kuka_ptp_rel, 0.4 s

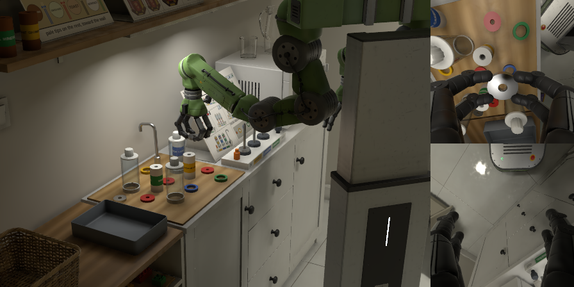R joints -13 -48 86 80 105 165 28, 366 -130 971, 0 0 -100, 0 100 0, 126, tips 18 -74 147, 18 74 147, -18 74 147, -18 -74 147. L joints 40 -25 82 60 108 161 102, 371 441 976, -1 0 -100, -83 -55 1, 27, tips 19 22 130, 18 -21 130, -18 -20 130, -18 21 131. Torso joints 747. Base. Camera -1525 891 1749, 89 -25 -38, -27 -96 -1

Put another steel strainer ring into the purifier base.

R: PTP_REL {A1 -0.02, A2 -0.07, A3 0.01, A4 0.07, A5 -0.01, A6 0.01, A7 0.01}
L: PTP_REL {A1 -13.88, A2 4.56, A3 -5.65, A4 1.39, A5 -1.24, A6 1.49, A7 6.24}
L: GRIP(11.8)
L: SET_ring({ring_x 0.0, ring_y -0.7, ring_z -1.3})
